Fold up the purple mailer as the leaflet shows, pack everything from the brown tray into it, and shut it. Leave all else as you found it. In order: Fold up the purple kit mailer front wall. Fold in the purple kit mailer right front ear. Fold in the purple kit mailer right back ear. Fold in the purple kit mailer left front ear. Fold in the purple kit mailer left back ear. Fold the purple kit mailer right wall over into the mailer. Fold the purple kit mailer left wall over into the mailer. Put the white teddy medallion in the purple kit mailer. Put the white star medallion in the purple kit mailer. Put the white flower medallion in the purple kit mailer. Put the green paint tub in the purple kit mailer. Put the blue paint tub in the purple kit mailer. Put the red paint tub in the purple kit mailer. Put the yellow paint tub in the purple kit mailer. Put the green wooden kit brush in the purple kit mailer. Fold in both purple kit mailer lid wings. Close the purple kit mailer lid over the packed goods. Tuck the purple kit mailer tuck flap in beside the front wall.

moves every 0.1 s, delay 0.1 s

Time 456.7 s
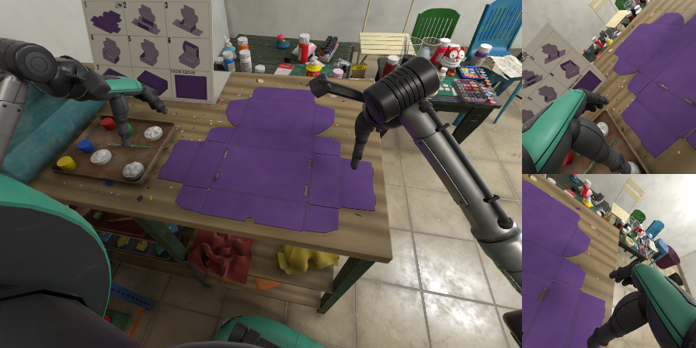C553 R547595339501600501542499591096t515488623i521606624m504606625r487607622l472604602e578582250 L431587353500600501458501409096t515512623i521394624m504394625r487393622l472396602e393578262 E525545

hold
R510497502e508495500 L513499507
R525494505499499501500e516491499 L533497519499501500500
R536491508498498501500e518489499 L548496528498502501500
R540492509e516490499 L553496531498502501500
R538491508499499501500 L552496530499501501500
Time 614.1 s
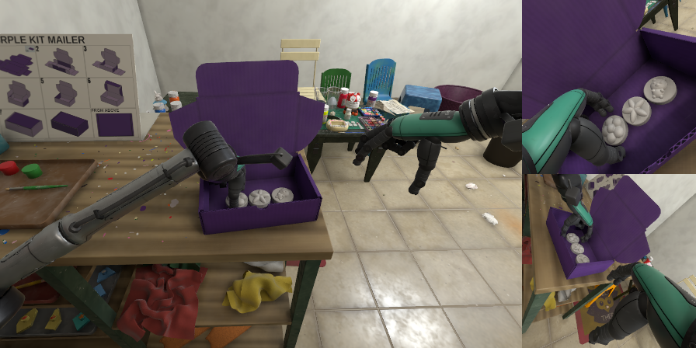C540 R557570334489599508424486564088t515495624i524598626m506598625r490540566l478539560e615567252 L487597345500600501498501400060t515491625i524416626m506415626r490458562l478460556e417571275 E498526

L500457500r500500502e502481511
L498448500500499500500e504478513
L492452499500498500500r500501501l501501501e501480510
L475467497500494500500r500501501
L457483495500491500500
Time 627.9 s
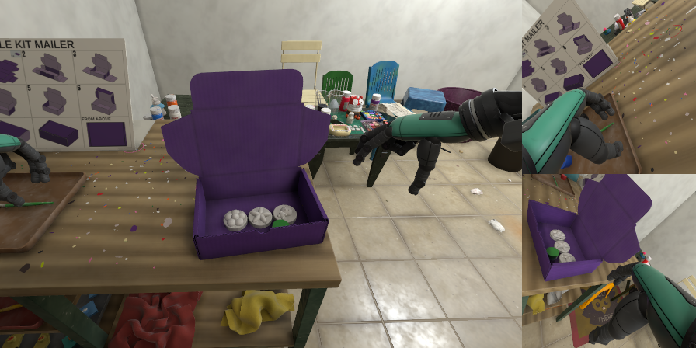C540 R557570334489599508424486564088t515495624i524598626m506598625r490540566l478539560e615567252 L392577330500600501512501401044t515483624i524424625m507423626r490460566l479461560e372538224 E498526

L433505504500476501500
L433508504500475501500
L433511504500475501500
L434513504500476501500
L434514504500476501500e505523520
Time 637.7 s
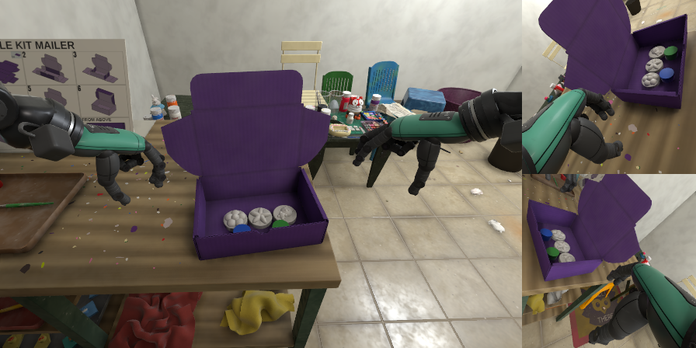C540 R557570334489599509424486564088t515495624i524598626m506598625r490540566l478539560e615567252 L448574328501600501440501420044t515483624i524424625m506424625r490460566l478461560e381557247 E498526

L436502519500470501500
L436502519500470501500
L436503519500470501500
L436503519500470501500
L436503519500470501500
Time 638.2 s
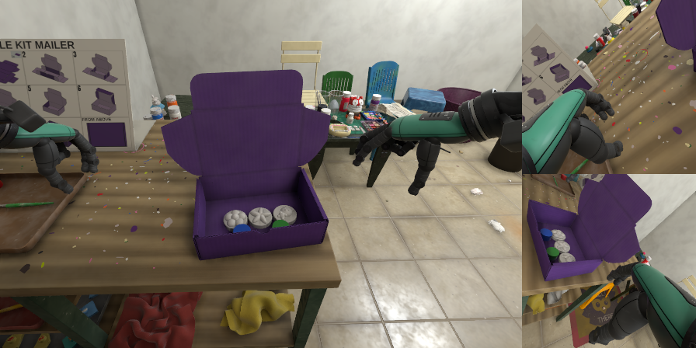C540 R557571334489599508424486564088t515495624i524598626m506598625r490540566l478539560e615567252 L411576338501600501495501400044t515483624i524424625m506424625r490460566l478461560e377552239 E498526

L436502519500470501500
L436503519500470501500
L437504519500470501500
L437506519500470501500e510503524
L437508518500470501500e513501528
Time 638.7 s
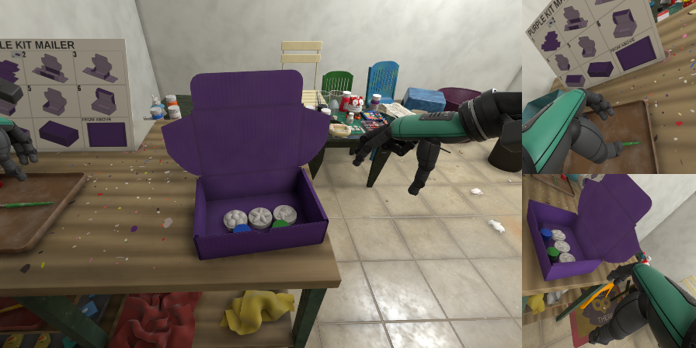C540 R557570334489599509424486564088t515495624i524598626m506598625r490540566l478539560e615567252 L377577347501600501547500412044t515483624i524424625m506424625r490460566l478461560e379553244 E498526

L438510517500470502500e517500532
L443511516500472502500e520496535
L447511515500474501500
L461508511500481501500
L483503506500491502500
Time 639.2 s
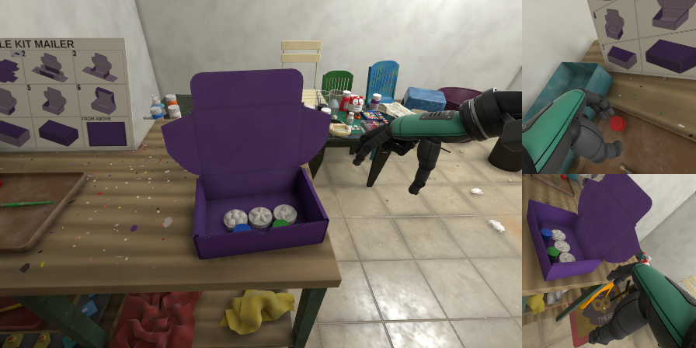C540 R557570334489599509424486564088t515495624i524598626m506598625r490540566l478539560e615567252 L348581355500600500582500443044t515483624i524424625m506424625r490460566l478461560e388551261 E498526

L497500502
hold
hold
L500506501t500501500i500499500m500499500
L499511501
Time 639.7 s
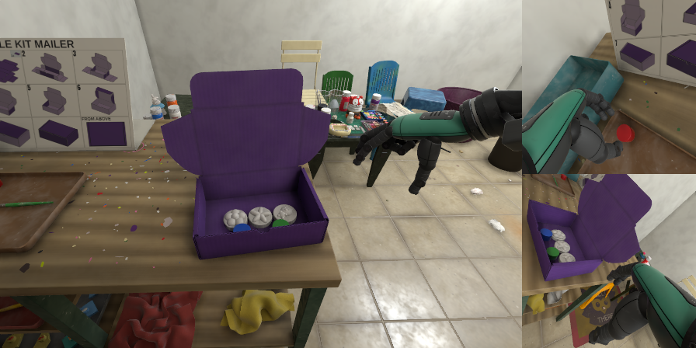C540 R557570334489599509424486564088t515495624i524598626m506598625r490540566l478539560e615567252 L341583357499600500588501453044t515483624i524424625m506424625r490460566l478461560e391549265 E498526

L499514500i500499500
L499513500
L500513500
L500513500
L500513500
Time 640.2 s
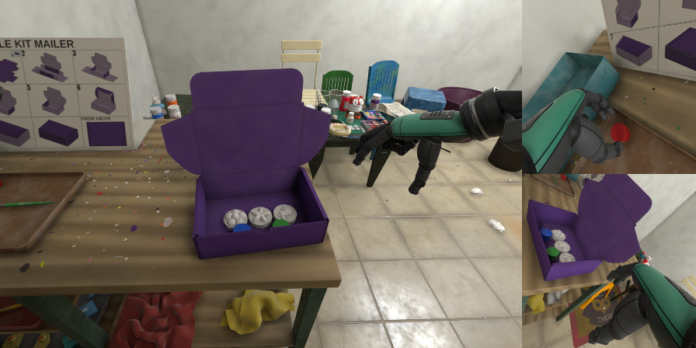C540 R557570334489599508424486564088t515495624i524598626m506598625r490540566l478539560e615567252 L340589357499600500588501453045t515483624i524423625m506423625r490460566l478461560e392552265 E498526

L500512500
L500507500
L500502500
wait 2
Lt500495500i500505500m500505500
hold
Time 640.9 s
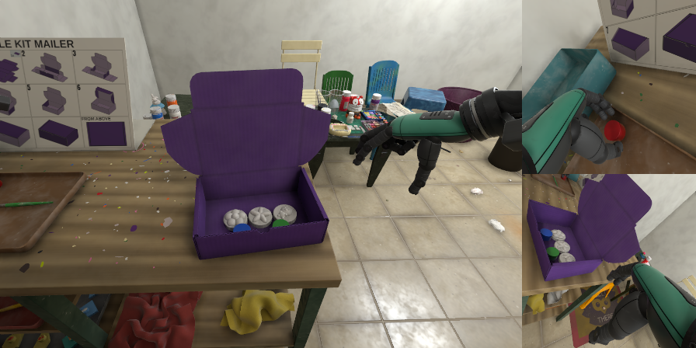C540 R557570334489599508424486564088t515495624i524598626m506598625r490540566l478539560e615567252 L340594357499600500588501453045t515483624i524423625m506423625r490460566l478461560e392553265 E498526

Lt500495500i500505500
Lt500496500i500505500m500504500
Lt500496500i500504500m500504500
Lt500496500i500505500m500504500
Lt500496500i500505500m500504500
